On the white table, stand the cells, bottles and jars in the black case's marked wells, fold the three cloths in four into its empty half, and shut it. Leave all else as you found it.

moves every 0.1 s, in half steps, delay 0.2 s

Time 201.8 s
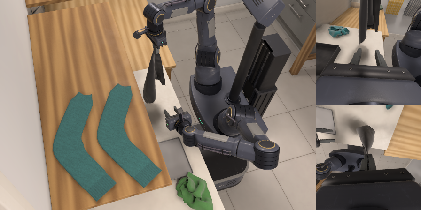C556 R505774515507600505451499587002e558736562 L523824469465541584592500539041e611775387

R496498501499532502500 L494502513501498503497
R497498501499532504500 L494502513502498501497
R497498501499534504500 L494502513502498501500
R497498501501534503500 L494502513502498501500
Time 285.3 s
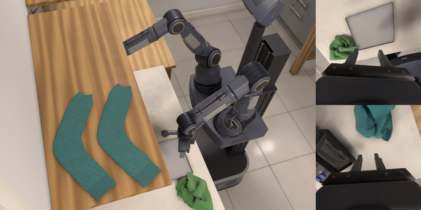C556 R455841512495599486529514595036e526751544 L538832419500600500503500600060e599735450

R495542553492528504500
R495538545492522504500
R497532539494518504500
R498524531494516504500
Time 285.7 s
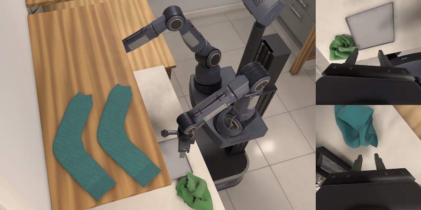C556 R453850523490598482547521586036e524752549 L538832419500600500503500600060e599735450

R499518523497512503500
R499514516497508501500
R499506508
R501500503500502500500
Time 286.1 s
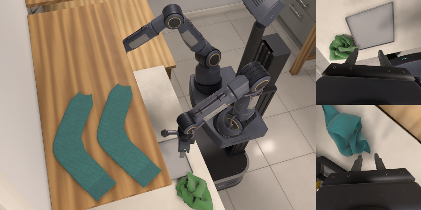C556 R452855529486597480554524581036e523752552 L538832419500600500503500600060e599735450

hold
hold
R500504500503500499495
R498510499506500496486
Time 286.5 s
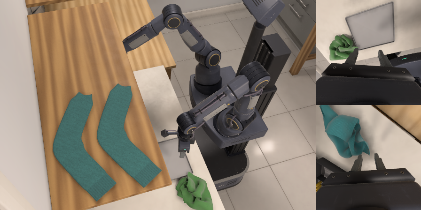C556 R452855529486597480555524580036e523752552 L538832419500600500503500600060e599735450

R496516499511500493500
R497520497513500494493
R497522497508500494500
R497522497503500497500
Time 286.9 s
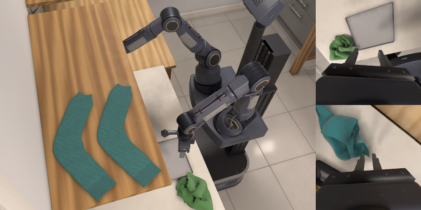C556 R451859529490599487556516581021e520755547 L538832419500600500503500600060e599735450

R499524497
R501522498
R501518498
R500512500
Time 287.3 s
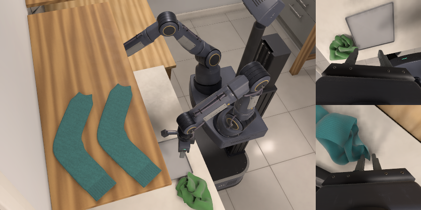C556 R451864528492599489556514582021e517758545 L538832419500600500503500600060e599735450

R500506500
hold
hold
hold
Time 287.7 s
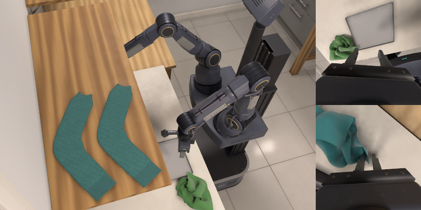C556 R450866528492599489556514582021e516759545 L538832419500600500503500600060e599735450

R502498501500500500479
hold
hold
hold
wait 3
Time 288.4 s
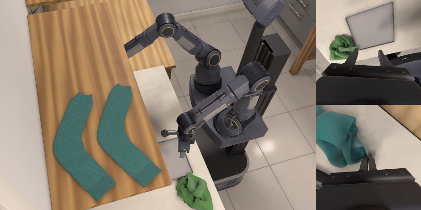C556 R450866528492599489556514582002e516759545 L538832419500600500503500600060e599735450

hold
R504490499
R504480499503500499500
R504466499
R503456497503500499500
R505446497503500497500
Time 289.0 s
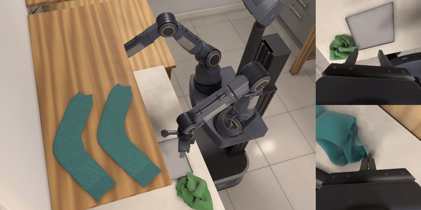C556 R451863528492599490556513582002e518757544 L538832419500600500503500600060e599735450

R508438496503500497500
R509424497505500497500
R512416496506500496500
R520414492506500496500
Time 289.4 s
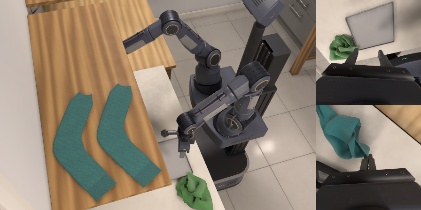C556 R452851527494599492556510582002e523753544 L538832419500600500503500600060e599735450

R525416489505500497500
R531418489505500497500
R535420489503500497500
R539420490503500497500
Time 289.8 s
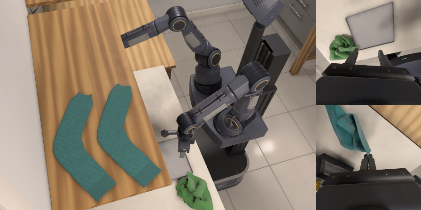C556 R456833525496600496557506582002e531747545 L538832419500600500503500600060e599735450

R537422489503500497500
R538420487503500497500
R538420487503500497500
R540422488503500497500
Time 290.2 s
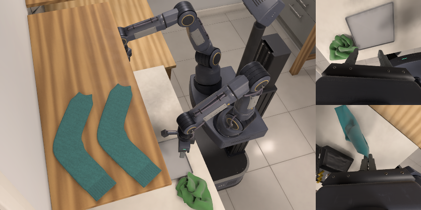C556 R464816522498600498557503582002e539743548 L538832419500600500503500600060e599735450

R545424486503500497500
R547426484
R550428483
R552428484
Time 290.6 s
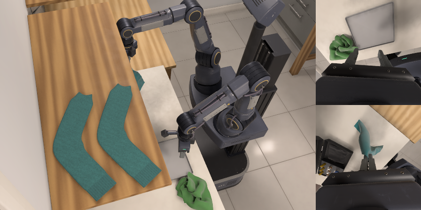C556 R472799519500600500557500582002e546740550 L538832419500600500503500600060e599735450

R550432483
R547436484
R542446487
R535454489
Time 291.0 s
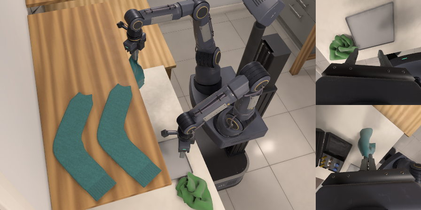C556 R483784515500600500557500582002e552738553 L538832419500600500503500600060e599735450

R528462492
R521472494
R516480497
R509490499
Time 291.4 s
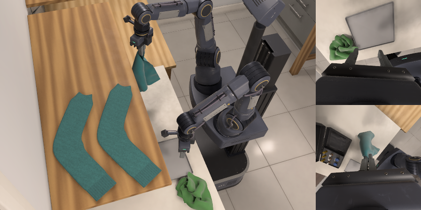C556 R489775513500600500557500582002e554737553 L538832419500600500503500600060e599735450

hold
R502498501
hold
hold
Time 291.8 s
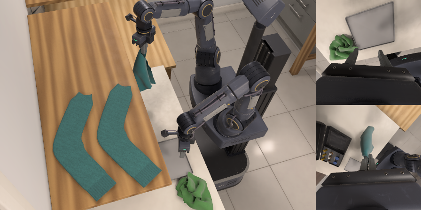C556 R491773513500600500557500582002e554737553 L538832419500600500503500600060e599735450

hold
L500500506502504501500
L499504516506508500500
L497510528513514500500e487502502
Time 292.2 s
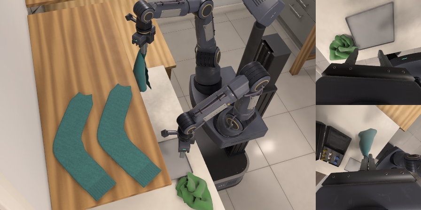C556 R491773513500600500557500582002e554737553 L538832419500600500503500600060e599735449

L494512538516520501500e480502502
L490514549520526503500e479502499
L488518559526532504500e474504496
L485520569532536506500e471506492
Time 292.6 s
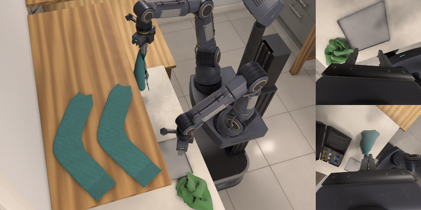C556 R491773513500600500557500582002e554737553 L536834426500599510515490598060e596735449

L483516575534538511500e470508490
L481514582539540517500e468508487
L478510585543540523500e464510482
L474506582544538527500e463514479
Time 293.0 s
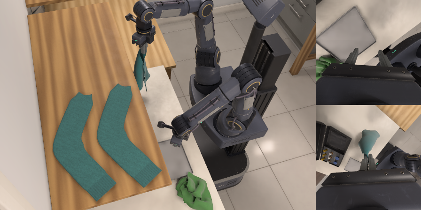C556 R491773513500600500557500582002e554737553 L533839441500594533543470585060e589737448

L471500581544534532500
L467492580544530538500
L466484571543526542500
L464478564542520546500
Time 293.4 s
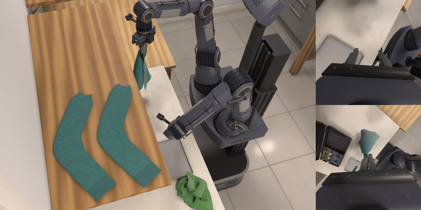C556 R491773513500600500557500582002e554737553 L526840459495578562570459558060e581740443

L461476552539514547500
L461472542533508547500
L462470532530504544500e480520464
L466472525526500541500e485520463
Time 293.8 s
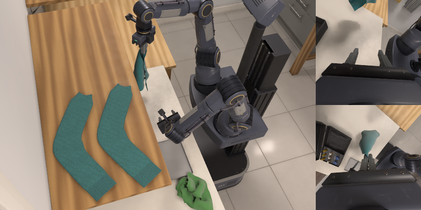C556 R491773513500600500557500582002e554737553 L518836471484553583589472536060e575744436

L470474515520496536500e487516470
L476478509515494530500e489512477
L482482504511494523500e491510482
L487486502508496515500e496510488
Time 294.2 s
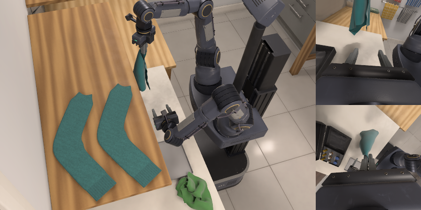C556 R491773513500600500557500582002e554737553 L510830476471532590594493533060e572748430

L493492502504498508500
hold
hold
hold
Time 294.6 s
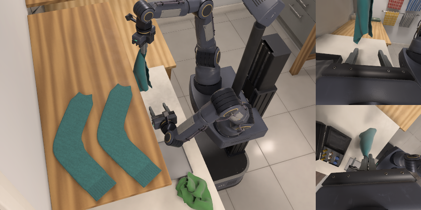C556 R491773513500600500557500582002e554737553 L508828476466524591594500535060e572749428

hold
hold
hold
hold
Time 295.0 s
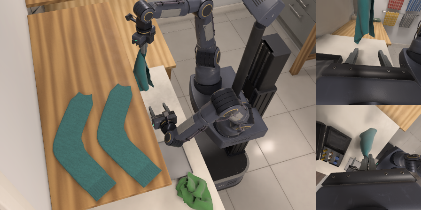C556 R491773513500600500557500582002e554737553 L508828476466524591594500535060e572749428

hold
hold
hold
hold
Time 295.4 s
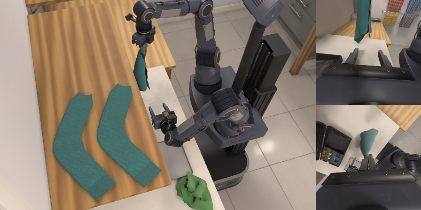C556 R491773513500600500557500582002e554737553 L508828476466524591594500535060e572749428

hold
hold
hold
hold
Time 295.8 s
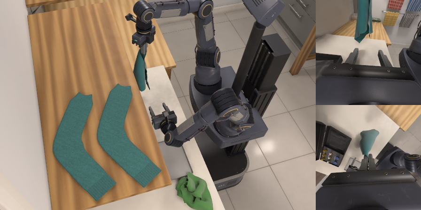C556 R491773513500600500557500582002e554737553 L508828476466524591594500535060e572749428

hold
hold
hold
hold
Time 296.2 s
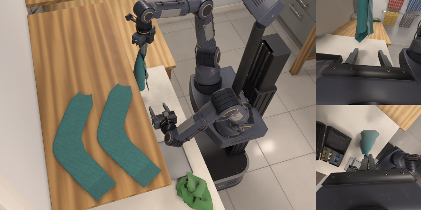C556 R491773513500600500557500582002e554737553 L508828476466524591594500535060e572749428

hold
hold
hold
hold
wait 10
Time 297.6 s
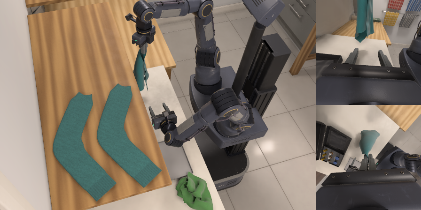C556 R491773513500600500557500582002e554737553 L508828476466524591594500535060e572749428

hold
hold
hold
hold
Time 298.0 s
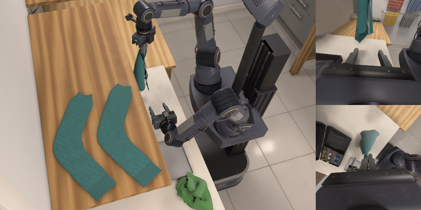C556 R491773513500600500557500582002e554737553 L508828476466524591594500535060e572749428

hold
hold
hold
hold
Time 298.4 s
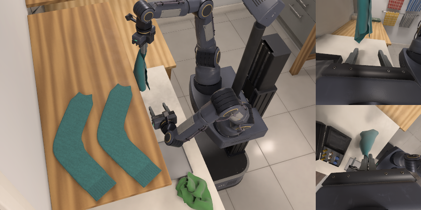C556 R491773513500600500557500582002e554737553 L508828476466524591594500535060e572749428

hold
hold
hold
hold
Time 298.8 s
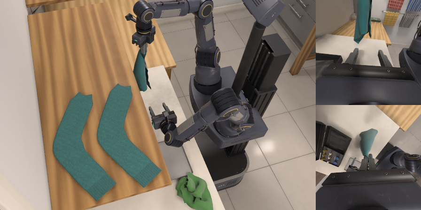C556 R491773513500600500557500582002e554737553 L508828476466524591594500535060e572749428

hold
hold
hold
hold
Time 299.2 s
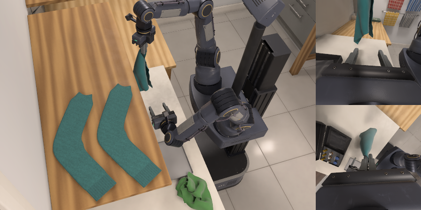C556 R491773513500600500557500582002e554737553 L508828476466524591594500535060e572749428

hold
hold
hold
hold
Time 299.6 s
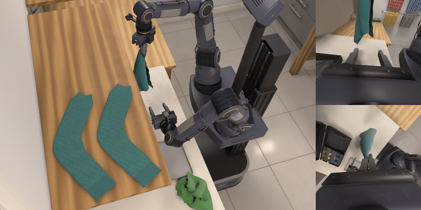C556 R491773513500600500557500582002e554737553 L508828476466524591594500535060e572749428

hold
hold
hold
hold
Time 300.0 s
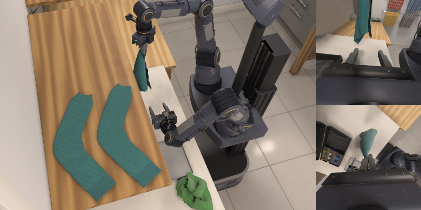C556 R491773513500600500557500582002e554737553 L508828476466524591594500535060e572749428

hold
hold
hold
hold
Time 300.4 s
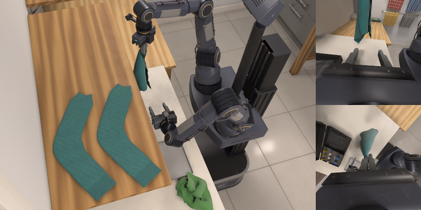C556 R491773513500600500557500582002e554737553 L508828476466524591594500535060e572749428

hold
hold
hold
hold
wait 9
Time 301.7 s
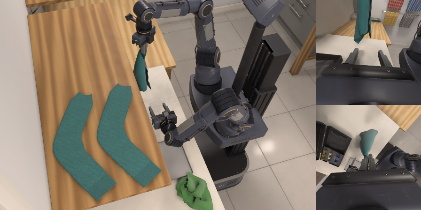C556 R491773513500600500557500582002e554737553 L508828476466524591594500535060e572749428

hold
hold
hold
hold
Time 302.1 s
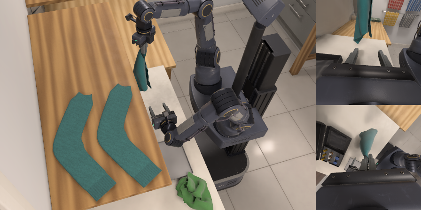C556 R491773513500600500557500582002e554737553 L508828476466524591594500535060e572749428

hold
hold
hold
hold
